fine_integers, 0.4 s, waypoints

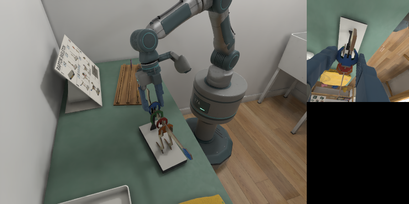R 608 124 185, -6 32 -95, -98 16 12, 49. Camera 923 532 649, -43 -61 -66, -82 57 0
60834,12361,18480,-18942,22648,4290,4918

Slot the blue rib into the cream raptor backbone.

60782,12259,17461,-18938,22651,4292,4636
